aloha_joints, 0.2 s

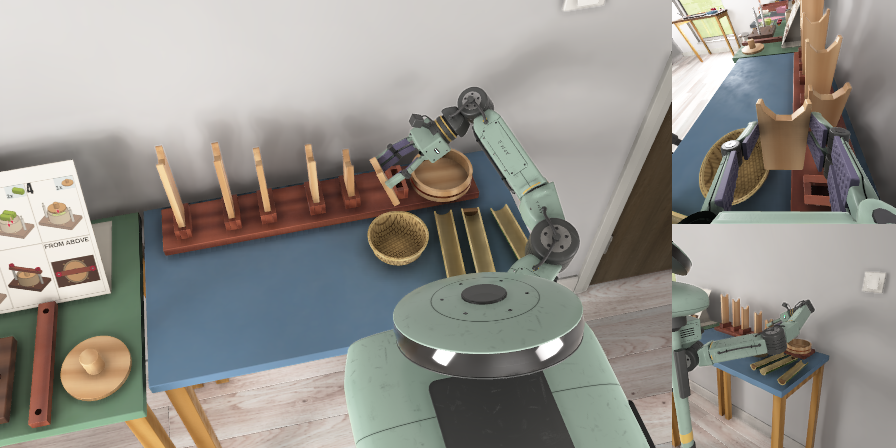R joints 59 102 -81 71 -24 92 -68, 757 -24 160, -12 84 -53, 99 6 -13, 61. Torso joints 618. Base. Camera -281 249 1341, 61 -8 -79, -19 -98 -5
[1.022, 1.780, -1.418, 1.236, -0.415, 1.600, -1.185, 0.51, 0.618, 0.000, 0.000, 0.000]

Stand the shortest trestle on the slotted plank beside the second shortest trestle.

[0.979, 1.723, -1.472, 1.066, -0.286, 1.632, -1.354, 0.43, 0.618, 0.000, 0.000, 0.000]
